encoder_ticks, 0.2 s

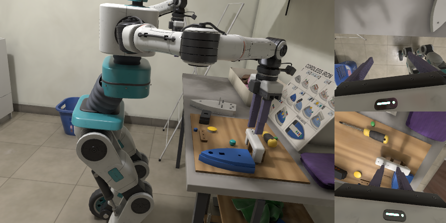R joints 100 64 -100 97 -86 88 -149, 466 -370 102, 0 0 -100, 2 -100 0, 43. L joints 109 85 -83 128 -71 109 -133, 300 356 211, 0 0 -100, 0 -100 0, 128. Torso joints 301. Base. Camera 24 -1151 451, 17 92 -36, 99 -14 10
3182,2781,911,3152,1066,3051,352,43,3292,3013,1108,3509,1237,3293,535,128,301,0,0,2048

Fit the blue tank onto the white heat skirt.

3181,2780,910,3150,1068,3051,352,43,3293,3011,1108,3510,1237,3293,537,128,301,0,0,2040
